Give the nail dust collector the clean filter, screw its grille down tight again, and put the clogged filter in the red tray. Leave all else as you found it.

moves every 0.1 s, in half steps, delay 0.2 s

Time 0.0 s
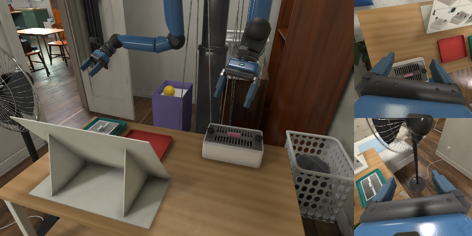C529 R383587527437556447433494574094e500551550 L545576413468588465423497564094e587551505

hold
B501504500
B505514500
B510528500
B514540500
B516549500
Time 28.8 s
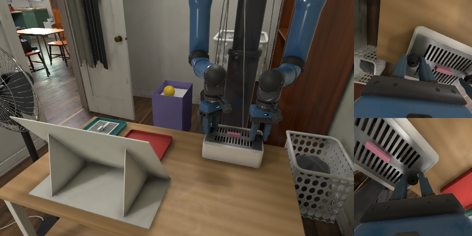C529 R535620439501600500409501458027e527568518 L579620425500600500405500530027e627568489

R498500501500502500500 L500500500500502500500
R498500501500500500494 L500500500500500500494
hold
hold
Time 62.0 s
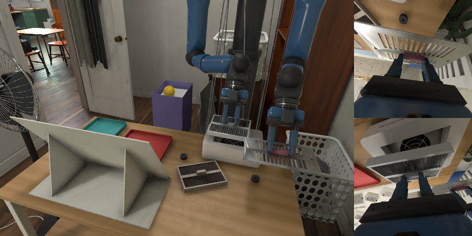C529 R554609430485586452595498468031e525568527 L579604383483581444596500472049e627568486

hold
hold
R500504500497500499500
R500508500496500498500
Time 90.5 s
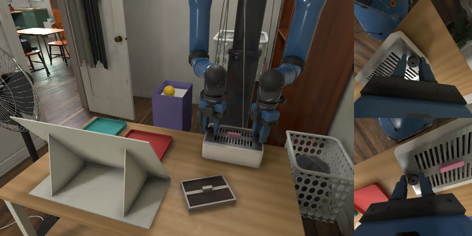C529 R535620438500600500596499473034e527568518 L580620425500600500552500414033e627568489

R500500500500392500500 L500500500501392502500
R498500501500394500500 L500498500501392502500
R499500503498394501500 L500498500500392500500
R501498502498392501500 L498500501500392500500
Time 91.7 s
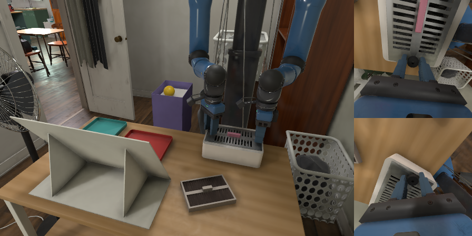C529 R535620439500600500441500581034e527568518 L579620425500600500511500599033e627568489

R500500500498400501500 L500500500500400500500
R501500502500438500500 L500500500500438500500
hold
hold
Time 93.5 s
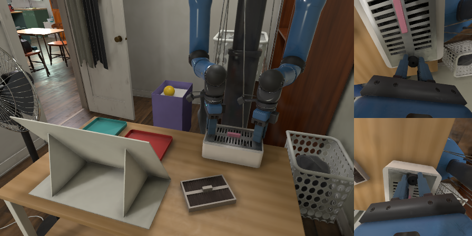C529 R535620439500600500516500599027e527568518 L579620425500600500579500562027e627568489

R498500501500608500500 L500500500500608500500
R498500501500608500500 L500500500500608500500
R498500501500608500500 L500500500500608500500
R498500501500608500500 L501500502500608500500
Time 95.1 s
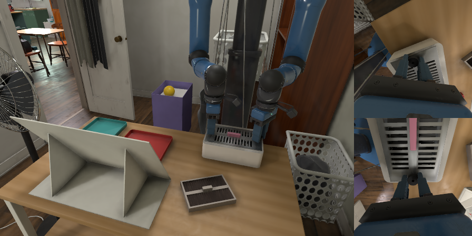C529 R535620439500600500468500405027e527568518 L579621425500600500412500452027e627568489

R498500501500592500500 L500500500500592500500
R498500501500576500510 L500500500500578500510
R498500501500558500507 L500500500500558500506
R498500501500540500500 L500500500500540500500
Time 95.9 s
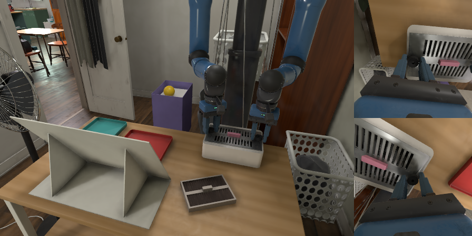C529 R535621439500600500407500465034e527568518 L579621425500600500407500537033e627568489

R502500499500396500500 L500500500500394500500
R500500500500394500500 L500500500500392500500
R500500500500392500500 L500500500500394500500
R501500502500392500500 L500500500500394500500
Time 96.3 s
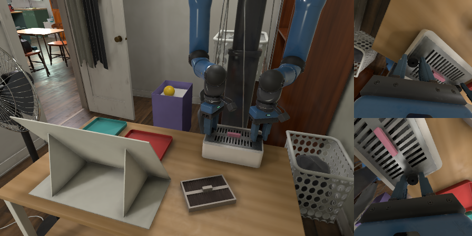C529 R535620439500600500454500411034e527568518 L579621425500600500406500465033e627568489

R501500502500392500500 L501500502500392500500
R500498500500392500500 L501498502500392500500
R500498500500392500500 L500498500500392500500
R500500500500392500500 L500500500500392500500
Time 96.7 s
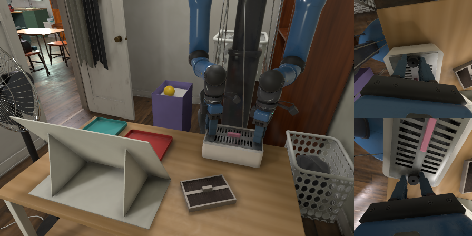C529 R535620439500600500535499406034e527568518 L580621425500600500462500407033e627568489

R500500500501392502500 L500500500500392500500
R500500500501392502500 L500500500502392499500
R500500500500392500500 L500500500502392499500
R500500500500392500500 L500500500500392500500
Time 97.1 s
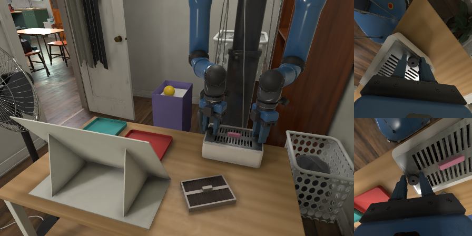C529 R535620439500600500593500463034e527568518 L580621425500600500543500410033e627568489

R500498500500392500500 L498500501500392500500
R500498500500392500500 L498498501500392500500
R500500500500394500500 L500498500500394500500
R500500500500392500500 L500500500500392500500
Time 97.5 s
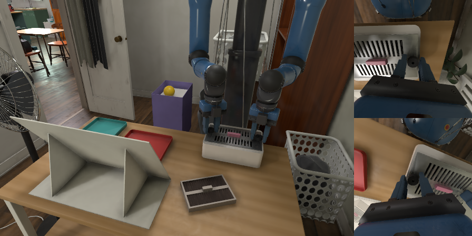C529 R535620439500600500590500543034e527568518 L579621425500600500596500471033e627568489

R500500500500392500500 L500500500500392500500
R500500500500394500500 L500500500500392500500
R500500500500392500500 L500500500500392500500
R500498500500392500500 L500500500500392500500
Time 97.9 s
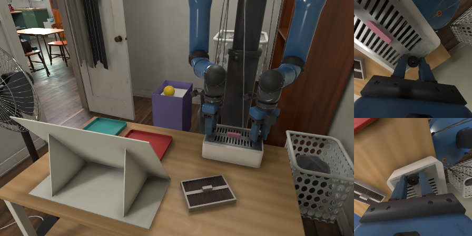C529 R535621439500600500530500595034e527568518 L579621425500600500586500551033e627568489

R500498500500392500500 L500498500500394500500
R500500500500392500500 L500498500500394500500
R500500500500392500500 L500500500500392500500
R500500500498394501488 L501500502500392500488
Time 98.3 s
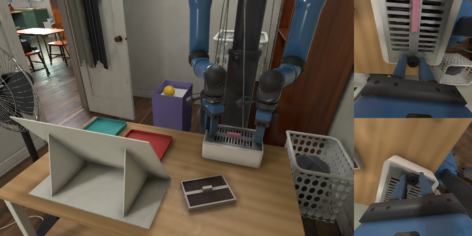C529 R535620439500600500449500586034e527568518 L579621425500600500522500598033e627568489

R501500502498394501500 L501500502500392500500
R501500502500400500500 L500500500500400500500
R500498500500438500500 L500500500500438500500
R500498500500478500500
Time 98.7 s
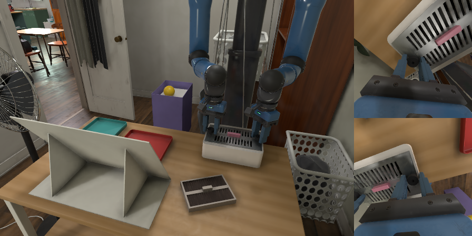C529 R535621439500600500403500524033e527568518 L579621425500600500445500583027e627568489

hold
L500500500500500500500
R500500500500500500494
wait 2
R498500501500546500500 L500500500500546500500
R498500501500592500500 L500500500500592500500
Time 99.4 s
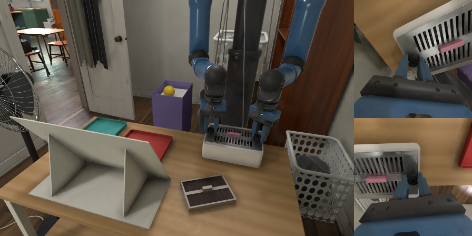C529 R535621439500600500401500514027e527568518 L579621425500600500437500578027e627568489

R498498501500608500500 L500500500500606500500
R498498501500608500500 L500500500500606500500
R498498501500608500500 L500500500500608500500
R498498501500608500500 L500500500498608501500
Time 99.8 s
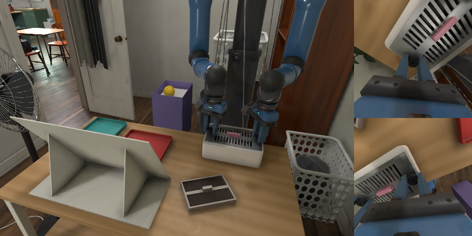C529 R535621439500600500430500572027e527568518 L579621425500600500497500600027e627568489

R498498501500608500500 L500500500498608501500
R498498501500608500500 L500500500500608500500
R498498501500608500500 L500500500500608500500
R498498501500608500500 L500500500500608500500
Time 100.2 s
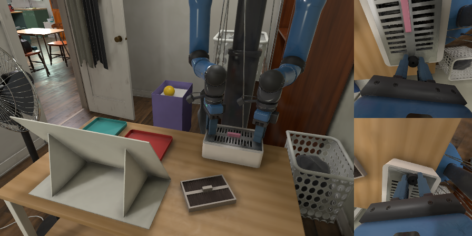C529 R535621439500600500505500600027e527568518 L579621425500600500572500570027e627568489

R498498501500608500500 L500500500500608500500
R498498501500610500500 L500500500500608500500
R498498501500610500500 L501500502500608500500
R498498501500608500500 L501500502498608501500
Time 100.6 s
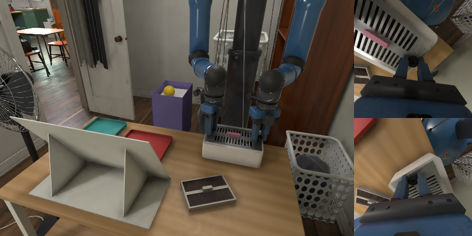C529 R535621439500600500577500564027e527568518 L579621425500600500600500494027e627568489

R498498501500608500500 L501500502500608500500
R498498501500608500500 L501500502500608500500
R498498501500608500500 L501500502500606500500
R498498501500608500500 L501500502500606500500
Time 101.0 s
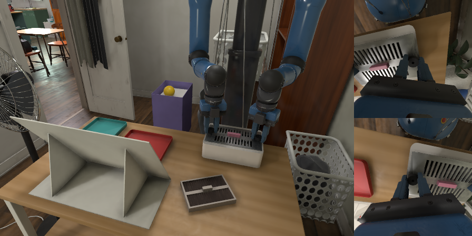C529 R535621438500600500599500486027e527568518 L579621425500600500563500422027e627568489

R498498501500608500500 L501500502500608500500
R498498501500608500500 L500500500500608500500
R498498501500608500500 L500500500500608500500
R498498501500608500500 L500500500500608500500
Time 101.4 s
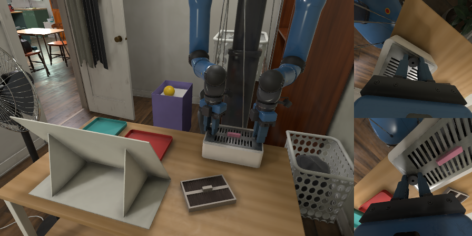C529 R535621439500600500557500418027e527568518 L579621425500600500486500401027e627568489

R498498501500608500500 L500500500500608500500
R500498500500608500500 L500500500500608500500
R500498500500608500500 L500500500500608500500
R500498500500604500500 L500500500500604500500
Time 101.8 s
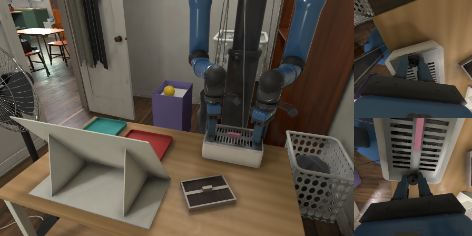C529 R535621439500600500478500402027e527568518 L579621425500600500418500443027e627568489

R500498500500592500500 L500500500500592500500
R500498500500576500510 L500500500500576500510
R500498500500558500507 L500500500500558500507
R500498500500542500500 L500500500500542500500
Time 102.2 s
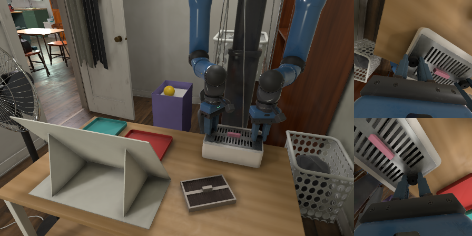C529 R535621439500600500418500443027e527568518 L579621425500600500401500514027e627568489

R498500501500522500500 L500500500500522500500
R498500501500498500500 L500498500500498500500
R500500500500454500500 L500498500500454500500
R500500500500414500500 L500500500500414500500
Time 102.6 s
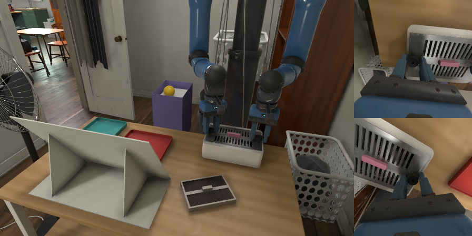C529 R535621439500600500406500466034e527568518 L579621425500600500408500538034e627568489

R501500502500396500500 L500500500500396500500
R501500502500392500500 L500500500500392500500
R500500500500392500500 L500498500500392500500
R500500500500392500500 L501500502500392500500
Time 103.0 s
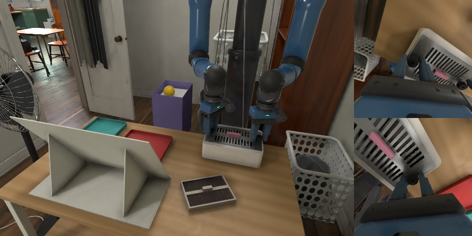C529 R535621439500600499446500416034e527568518 L579621425500600500403500475034e627568489

R500498500500392500500 L501500502500392500500
R500498500500392500500 L500500500500392500500
R500500500501392502500 L500498500500392500500
R500500500501392502500 L500500500500392500500
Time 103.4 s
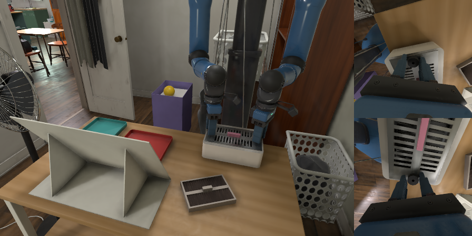C529 R535621439500600499525499403034e527568518 L580621425500600500453500412034e627568489

R500500500500392500500 L500500500502392499500
R500500500500392500500 L500500500502392499500
R500500500500392500500 L500498500500392500500
R500498500500394500500 L500498500500394500500
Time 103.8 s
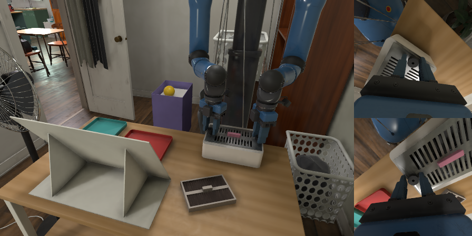C529 R535621439500600500589500454034e527568518 L579621425500600500534500406034e627568489

R500498500500394500500 L500500500500394500500
R500500500500392500500 L500500500500392500500
R500500500501392502500 L500500500500392500500
R500500500501392502500 L500500500500392500500
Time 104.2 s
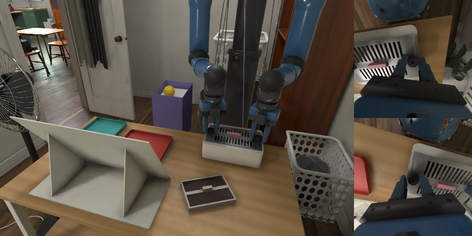C529 R535621439500600500594500533034e527568518 L579621425500600500592500461034e627568489

R500500500500392500500 L500500500500392500500
R501500502500392500500 L500498500500392500500
R501498502500392500500 L498498501500392500500
R500498500500392500500 L498500501500392500500
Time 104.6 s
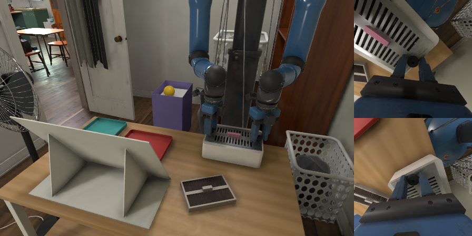C529 R535621439500600500539500592034e527568518 L580621425500600500591500541034e627568489

R500500500500392500500 L500500500500392500500
R500500500500392500500 L500500500500392500500
R500500500500394500500 L500500500500394500500
R500500500500394500488 L501500502500394500488
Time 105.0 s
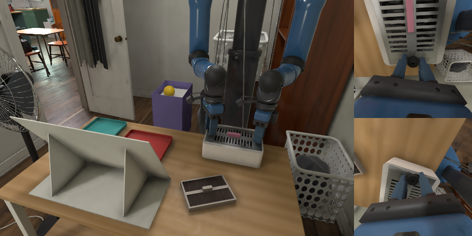C529 R535621439500600500458500591034e527568518 L579621425500600500531500595034e627568489

R500500500500392500500 L501498502500392500500
R500498500500398500500 L500498500500398500500
R500498500500438500500 L500500500500438500500
R500500500500480500500 L500500500500480500500
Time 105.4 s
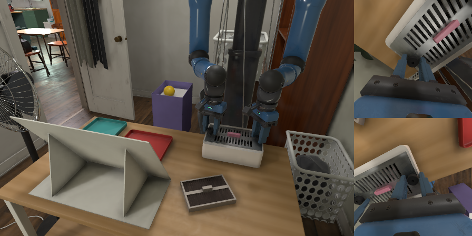C529 R535621439500600500405500532034e527568518 L579621425500600500452500588027e627568489

hold
L500500500500500500494
R498500501500500500494
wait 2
R498500501500546500490 L500500500500546500490
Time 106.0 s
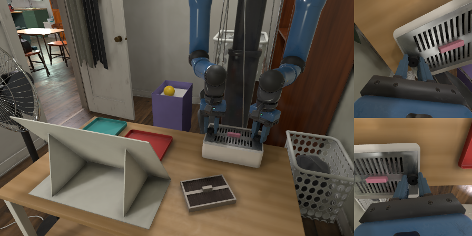C529 R535621439500600500401500514027e527568518 L579621425500600500437500577027e627568489

R498500501500592500500 L500500500500592500500
R498500501500608500500 L500500500500606500500
R498500501500608500500 L500500500500606500500
R498500501500608500500 L500500500500608500500
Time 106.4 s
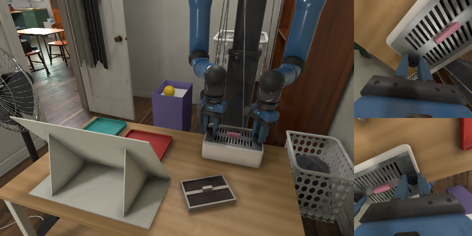C529 R535621439500600500423500563027e527568518 L579621425500600500486500599027e627568489

R498500501500610500500 L500500500498608501500
R498500501500610500500 L500500500498608501500
R498500501500610500500 L500500500500608500500
R498500501500610500500 L500500500500608500500
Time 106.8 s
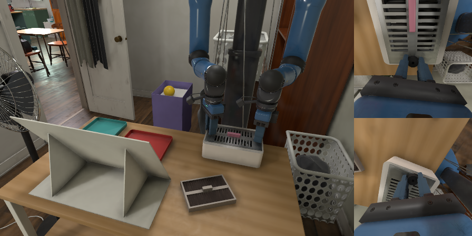C529 R535621439500600500494500600027e527568518 L579621425500600500564500577027e627568489

R498500501500608500500 L500500500500608500500
R498500501500608500500 L500500500500606500500
R498500501500610500500 L500500500500606500500
R498500501500610500500 L500500500500608500500
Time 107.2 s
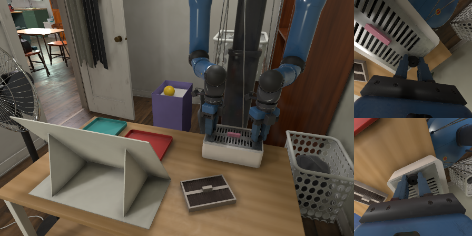C529 R535621439500600500569500573027e527568518 L579621425500600500600500506027e627568489

R498500501500608500500 L500500500500608500500
R498500501500610500500 L500500500501608502500
R498500501500608500500 L500500500501606502500
R500500500500602500500 L500500500500598500500
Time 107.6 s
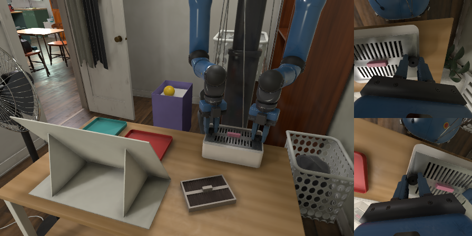C529 R535621439500600500600500499028e527568518 L579621425500600500572500431027e627568489

R499500498500592500500 L500500500500590500500
R499500498500582500500 L500500500500582500500
R498500501500574500500 L500500500500572500500
R498500501500562500500 L500500500500560500500
